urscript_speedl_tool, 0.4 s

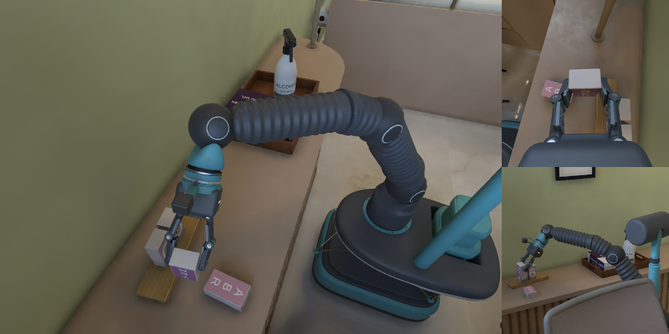R -119 473 214, -21 73 -65, -98 -14 17, 45. Camera 611, -1 74 67, 100 1 0

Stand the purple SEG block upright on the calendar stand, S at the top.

speedl(in_tool([-0.062, 0.169, 0.055, 0.11, 0.21, 0.27]), a=5)
rq_move(162)
